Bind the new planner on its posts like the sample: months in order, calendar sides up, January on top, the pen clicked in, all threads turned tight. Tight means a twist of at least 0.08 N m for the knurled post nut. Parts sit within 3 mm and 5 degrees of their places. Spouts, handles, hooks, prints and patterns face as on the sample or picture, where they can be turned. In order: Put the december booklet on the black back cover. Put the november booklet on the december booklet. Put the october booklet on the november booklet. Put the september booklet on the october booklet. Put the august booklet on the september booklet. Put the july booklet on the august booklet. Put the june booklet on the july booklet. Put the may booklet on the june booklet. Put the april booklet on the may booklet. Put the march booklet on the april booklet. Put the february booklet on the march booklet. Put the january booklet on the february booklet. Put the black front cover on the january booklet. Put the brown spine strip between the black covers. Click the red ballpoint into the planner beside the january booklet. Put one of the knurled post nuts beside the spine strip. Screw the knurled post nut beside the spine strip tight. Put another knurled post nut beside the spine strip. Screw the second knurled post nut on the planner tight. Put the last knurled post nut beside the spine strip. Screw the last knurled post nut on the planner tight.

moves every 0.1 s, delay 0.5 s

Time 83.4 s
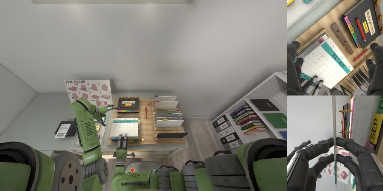C550 R462683306499499600501600501000t519494645i518506645m482506645r482494645e528643245 L434658336521593530553463576126t518574647i518426647m482426647r482574647e447630251

R501503499498500500500
R502502500498500499500
R502500500498500500500
hold
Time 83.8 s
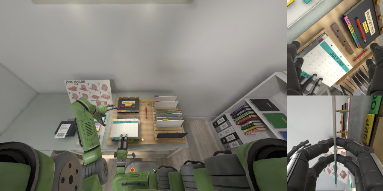C550 R462686306498499600501600501000t519494645i518506645m482506645r482494645e527643245 L434658336521593530553463576126t518574647i518426647m482426647r482574647e447630251

hold
hold
R501500500497500499500
R501500501493500499500
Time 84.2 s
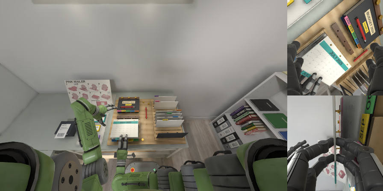C550 R462687306498502600501600498000t519494645i518506645m482506645r482494645e528643245 L434658336521593530553463576126t518574647i518426647m482426647r482574647e447631251

R501499501491500500500
R501499501490500500500t500523486i500466477m500467477r500534476
R501499501492500500500t500508496i500487494m500487494r500513494
R500499500494500500500t500499500i500500501m500500501r500500501
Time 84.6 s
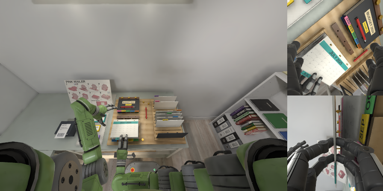C550 R462687306498503600500600497000t519494645i518506645m482506645r482494645e528643245 L434658336521593530553463576126t518574647i518426647m482426647r482574647e447631251

R501499499t500499500i500501500m500501500r500499500
R501499498499500501500t500499500i500501500m500501500r500499500
R501501497499500501500t500499499i500501499m500501499r500499499
R501502494
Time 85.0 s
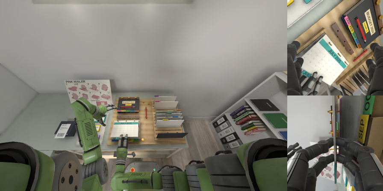C550 R462687307498517599501599483000t519494645i518506645m482506645r482494646e532643245 L434658336521593530553463576126t518574647i518426647m482426647r482574647e447630251

R501502491498500500500r500500499
R501504489496500500500
R501505485495500500500
R503504482494500500500
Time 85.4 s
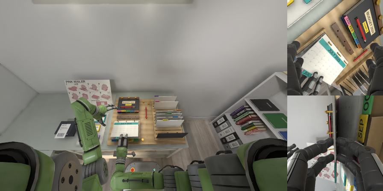C550 R463687306498521598500598479002t519491646i518509646m482509646r482491647e534643245 L434658336521593530553463576126t518574647i518426647m482426647r482574647e447630251

R509498483494500500500t500501500i500501500m500501500
R517493487495500500500i500502500m500502500r500499500
R529486495495500500500t500499502i500503501r500498501
R537479503495501500500t500498502m500503501r500497501
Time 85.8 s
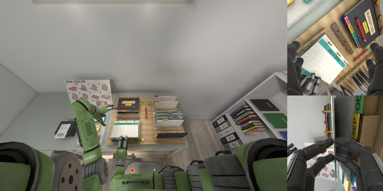C550 R462689303498525597500597475002t519490645i518508645m482508645r482490646e535643245 L434658336521593530553463576126t518574647i518426647m482426647r482574647e447631251

R539474517493501500500t500497501i500502501
R536474531491501500500
R531475540489500500500i500501500
R527476544488500500500
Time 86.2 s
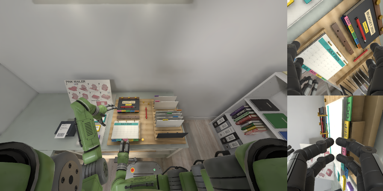C550 R469687297498534594501594466003t519491645i518510646m482510645r482490646e544643245 L434658336521593530553463576126t518574647i518426647m482426647r482574647e447631251

R525476546488500500500
R525476546488501499500
R525477546488501499500
R525477546488500500500
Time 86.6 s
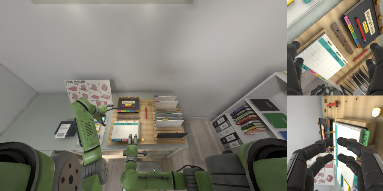C550 R484677308498547588501588453008t519488646i518512646m482512646r482488646e561641244 L434658336521593530553463576126t518574647i518426647m482426647r482574647e446631251

R526478547487500500500
R527479547486500500500
R529482547486500499500
R531484546486500499500
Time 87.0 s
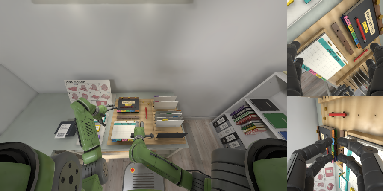C550 R494668327499563578501578437008t519488646i518512646m482512646r482488647e560639238 L434658336521593530553463576126t518574647i518426647m482426647r482574647e447631251

R533487545485501499500
R534490544484501499500
R536493543484500499500
R538495542483500499500
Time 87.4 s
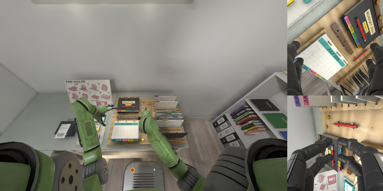C550 R505660346498577564501564423008t519488646i518512646m482512646r482488647e548637246 L434658336521593530553463576126t518574647i518426647m482426647r482574647e447631251

R539498541483500500500
R539500541483500500500
R539501540483500499500
R538502538484500499500
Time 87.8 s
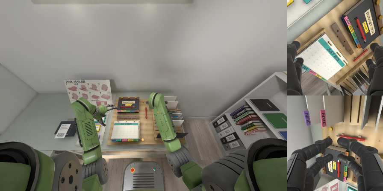C550 R520656365499590544501544410008t519488646i518512646m482512646r482488647e541630269 L434658336521593530553463576126t518574647i518426647m482426647r482574647e447630251

R534505530486500499500
R529509521489500499500
R521513509492500499500
R513514499496500500500
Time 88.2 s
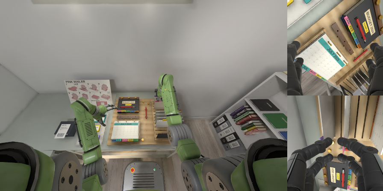C550 R536657381499598519502519402008t519488646i518512646m482512646r482488647e543616295 L434658336521593530553463576126t518574647i518426647m482426647r482574647e447630250

R506510496499500500500
R502503497
hold
hold
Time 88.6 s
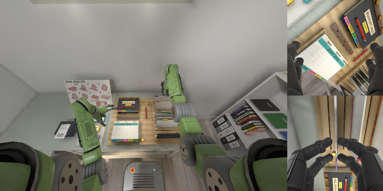C550 R548660391500600501502501400008t519488646i518512646m482512646r482488647e548602312 L434658335521593530553463576126t518574647i518426647m482426647r482574647e447630250

hold
R500500499
R500500499
hold
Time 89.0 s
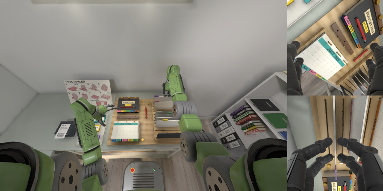C550 R550663390499600500502500400008t519488646i518512646m482512646r482488647e549602313 L434658335521593530553463576126t518574647i518426647m482426647r482574647e447630250

R500500498
hold
hold
R500499499
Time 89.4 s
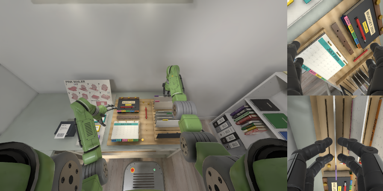C550 R550663390500600500502500400008t519488646i518512646m482512646r482488647e549602312 L434658335521593530553463576126t518574647i518426647m482426647r482574647e447630250

R500503499
R500510499
R500515499499500499500
R500514499
R500511499
R501510498
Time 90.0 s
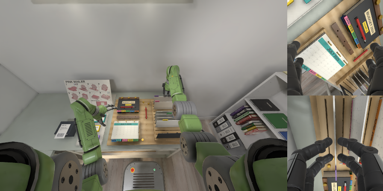C550 R550663390500600500502500400008t519488646i518512646m482512646r482488647e549603313 L434658335521593530553463576126t518574647i518426647m482426647r482574647e447630250

R501507498
hold
hold
hold
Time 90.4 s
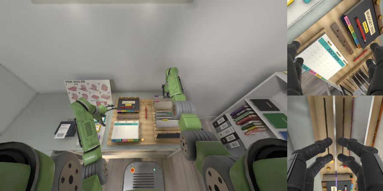C550 R550669390500600499502499400008t519488646i518512646m482512646r482488647e549604313 L434658335521593530553463576126t518574647i518426647m482426647r482574647e447630250

Rt500504500i500496500m500496500r500505500
hold
Ri500496500m500496500r500505500
Rt500504500i500495500m500496500r500505500
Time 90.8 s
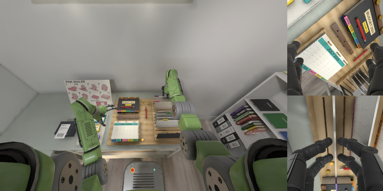C550 R550672390500600499502499400008t519488646i518512646m482512646r482488647e549604313 L434658335521593530553463576126t518574647i518426647m482426647r482574647e447630250

Rt500504500i500499500m500501500r500501500
Rt500505498i500491496m500491496r500510496
Rt500517490i500473484m500473484r500528483
Rt500528481i500459469m500458469r500541469
R500499499t500530478i500456464m500456465r500543464
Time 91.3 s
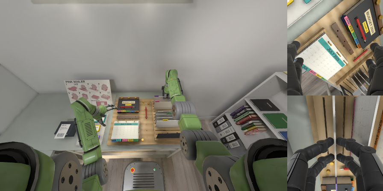C550 R550672390500600499502499400001t519492646i518509647m482509647r482492647e549604313 L434658335521593530553463576126t518574647i518426647m482426647r482574647e447630250

Ri500457465
Rm500458466
Rt500528480
hold
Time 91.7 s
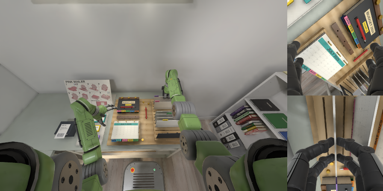C550 R550672390500600499502499400000t519494645i518507646m482507646r482494646e549604313 L434658335521593530553463576126t518574647i518426647m482426647r482574647e447630250

hold
hold
R500498498
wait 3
R500488499
R499477499
R493469498501501500500
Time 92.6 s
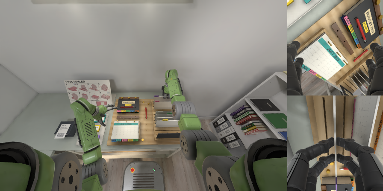C550 R550672390500600499502499400000t519495645i518507646m482507645r482495646e549604313 L434658335521593530553463576126t518574647i518426647m482426647r482574647e447630250

R484469497
R468473497502500500500
R453480496503499500500
R447483495504500500500
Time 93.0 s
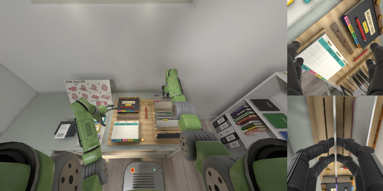C550 R550667390500600499502499400000t519495645i518507646m482507645r482495646e549603313 L434658335521593530553463576126t518574647i518426647m482426647r482574647e447630250

R446483496503500501500
R446483496503500501500
R447484495503500500500
R447484495504500500500
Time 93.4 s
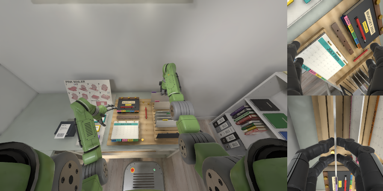C550 R540658390500600502501502400000t519495645i518507646m482507645r482495646e545602312 L434658335521593530553463576126t518574647i518426647m482426647r482574647e446630250

R447483495504500501500
R447484494505500501500
R449486492506500501500
R461495483511500500500
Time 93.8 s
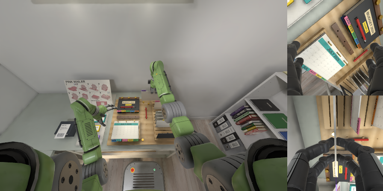C550 R515650388501600507501507400000t519495645i518507646m482507645r482495646e532601309 L434658335521593530553463576126t518574647i518426647m482426647r482574647e447630250

R474505473516500500500
R487512467519500501500
R495514466520500501500
R498516466520500501500
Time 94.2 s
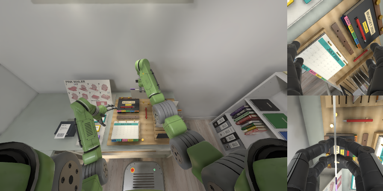C550 R495644387500599513501513401000t519495645i518507646m482507645r482495646e524599309 L434658335521593530553463576126t518574647i518426647m482426647r482574647e447630250

R498516467519500500500
R497516466519500500500
R497517463519500500500
R497517459519500500500
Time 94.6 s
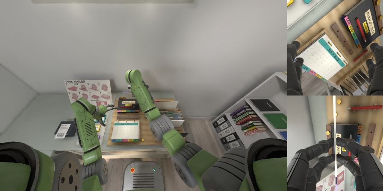C550 R484647375500592540501540408000t519495645i518507646m482507645r482495646e522617289 L435658335521593530553463576126t518574647i518426647m482426647r482574647e447630250

R498517456520500500500
R499517454520500500500
R499518451519500500500
R499518448519500500500
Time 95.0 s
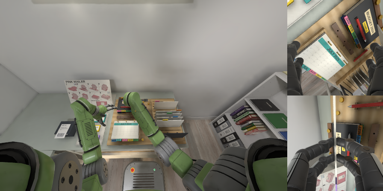C550 R483654362500577563501563423000t519495645i518507646m482507645r482495646e530632267 L434658336521593530553463576126t518574647i518426647m482426647r482574647e447630251

R500518447519500500500
R500518446519500501500
R498518446519500501500
R492520449519500500500
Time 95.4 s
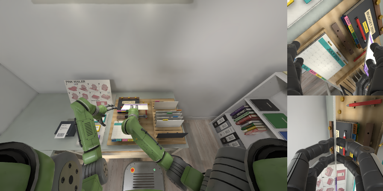C550 R482660346500559581501581441000t519495645i518507646m482507645r482495646e540639252 L434658336521593530553463576126t518574647i518426647m482426647r482574647e447630251

R483520456519500500500
R471519469517500500500
R463518481515500500500
R464516489511501500500
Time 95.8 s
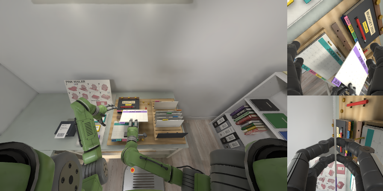C550 R481666324499535594500594465000t519495645i518507646m482507645r482495646e554642243 L434658336521593530553463576126t518574647i518426647m482426647r482574647e447630251

R472514494508501499500
R484513497504500499500
R495514498
R501509499
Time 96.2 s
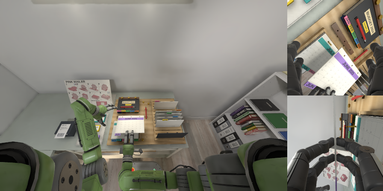C550 R470674308498507600501600493000t519495645i518507646m482507645r482495646e543644245 L434658336521593530553463576126t518574647i518426647m482426647r482574647e446630251

hold
hold
hold
hold
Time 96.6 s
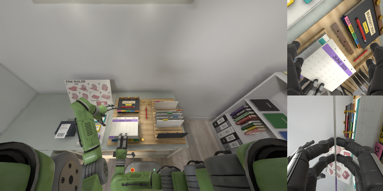C550 R463680306499499600501600501000t519495645i518507646m482507645r482495646e531643245 L435658336521593530553463576126t518574647i518426647m482426647r482574647e447630251

hold
R501500499
R502501500
hold
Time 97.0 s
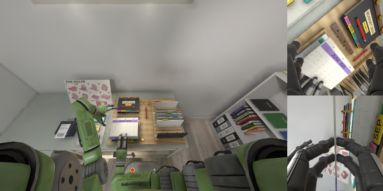C550 R462681306499499600501600501000t519495645i518507646m482507645r482495646e530643245 L434658336521593530553463576126t518574647i518426647m482426647r482574647e447630251

hold
hold
R501501498
R501503498
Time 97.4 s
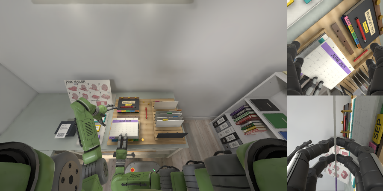C550 R463681306499500600501600500000t519495645i518507646m482507645r482495646e530643245 L434658336521593530553463576126t518574647i518426647m482426647r482574647e447630251

R501505498
R502505498
R502505498500500501500
R501505499499500501500
R501504500497500500500
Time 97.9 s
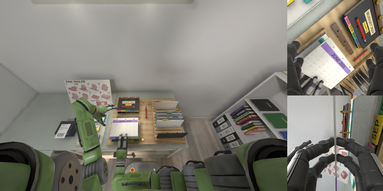C550 R463682306499500600501600500000t519495645i518507646m482507645r482495646e530643245 L434658336521593530553463576126t518574647i518426647m482426647r482574647e447630251

R501502500496500500500
R501501499497499500500
R501500499498500500500
R501499499499500500500
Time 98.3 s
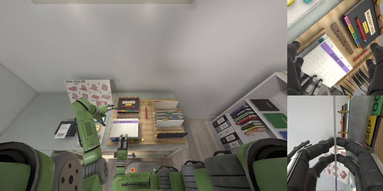C550 R463685306499500600501600500000t519495645i518507646m482507645r482495646e528643245 L434658336521593530553463576126t518574647i518426647m482426647r482574647e447630251

hold
hold
hold
R501499500497500500500
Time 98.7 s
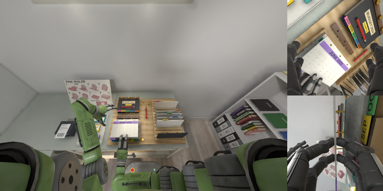C550 R463686306498505600501600495000t519495645i518507646m482507645r482495646e530643245 L434658336521593530553463576126t518574647i518426647m482426647r482574647e447631251

R501499501493500500500
R501499501491500500500
R501499501491500500500t500522486i500465475m500466476r500534476
R501499501493500500500t500508496i500486494m500487494r500513494
R501498500496500501500t500499500i500500501m500500501r500500501
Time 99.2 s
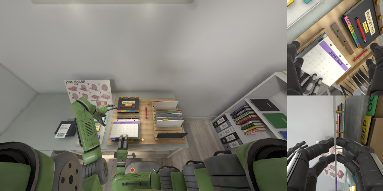C550 R463686306498505600501600495000t519495645i518507646m482507645r482495646e530643245 L434658336521593530553463576126t518574647i518426647m482426647r482574647e447630251

R501499499498500501500t500499500i500501500m500501500r500499500
R501500498t500499499i500502499m500502499r500499499
R501501495499500501500t500499499i500502499m500502499r500499499
R501502492498500501500r500499499
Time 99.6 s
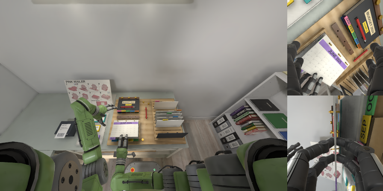C550 R463686306498518598501598482000t519494645i518507646m482507645r482494646e535643245 L434658336521593530553463576126t518574647i518426647m482426647r482574647e447630251

R501503489497500500500t500499500
R501504488496500500500t500500501
R501504485495500500500t500501500
R503503482494500500500t500501500
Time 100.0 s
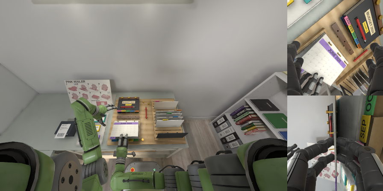C550 R463686306498521598500598479002t519492645i518510646m482510646r482492646e535643245 L434658336521593530553463576126t518574647i518426647m482426647r482574647e447630251

R511497484494500500500t500499500i500501500r500498500
R521491489495501500500t500497501m500501501r500497501
R532483498495501500500i500501501
R539477506494500500500t500497501i500501501
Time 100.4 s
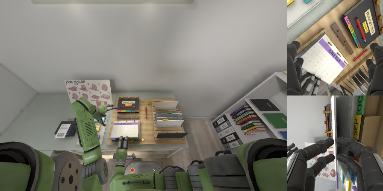C550 R463688302498526596500596474004t519491645i518511646m482511646r482491646e536643245 L434658336521593530553463576126t518574647i518426647m482426647r482574647e447630251

R540473518492500500500m500501500r500499500
R537473530489500500500r500499500
R533473538487501499500
R530473540486501499500
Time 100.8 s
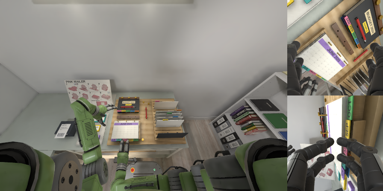C550 R467687296498533594500594467005t519491645i518511646m482511646r482490646e542644245 L434658336521593530553463576126t518574647i518426647m482426647r482574647e447631251

R528474541486500500500
R529475541486500500500
R531475541486500500500
R533476539486500499500
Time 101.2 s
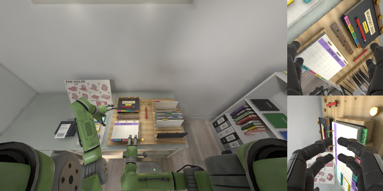C550 R484676305498548588500588452008t519488646i518512647m482512646r482488647e563640243 L434658336521593530553463576126t518574647i518426647m482426647r482574647e446631251

R537479538485501499500
R541482536483501499500
R545485533483500499500
R547489529483500499500
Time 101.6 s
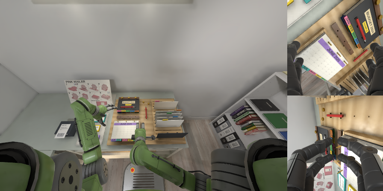C550 R496666322498566575501575434008t519488646i518512647m482513646r482488647e562638236 L434658336521593530553463576126t518574647i518426647m482426647r482574647e447631251

R550493524482500499500
R552496521482500499500
R554498518483500499500
R554500516483500499500
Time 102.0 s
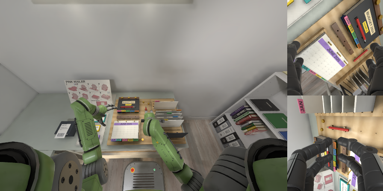C550 R512658337498582558501558418008t519488646i518512647m482513646r482488647e550636242 L434658336521593530553463576126t518574647i518426647m482426647r482574647e447631251

R554501514483500499500
R552502513484500499500
R544506510486500499500
R535510506488500499500
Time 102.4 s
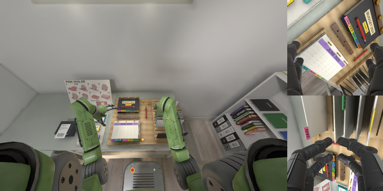C550 R530656346498593538501538407008t519488646i518512647m482513646r482488647e546632255 L434658336521593530553463576126t518574647i518426647m482426647r482574647e447631251

R524513501492500498500
R514513497495500499500
R506509496498500499500
hold
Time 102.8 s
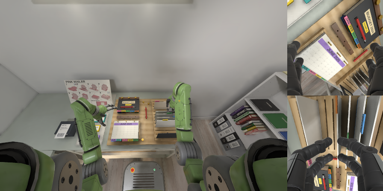C550 R555657353498599512502512401008t519488646i518512647m482513646r482488647e551621275 L434658336521593530553463576126t518574647i518426647m482426647r482574647e447630251

hold
hold
hold
hold
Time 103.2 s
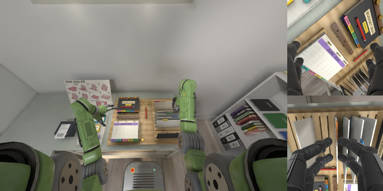C550 R564662353499600500502501400008t519488646i518512647m482513646r482488647e553619278 L434658336521593530553463576126t518574647i518426647m482426647r482574647e446630250

R500508499
R500515499
R499517499
R499514499
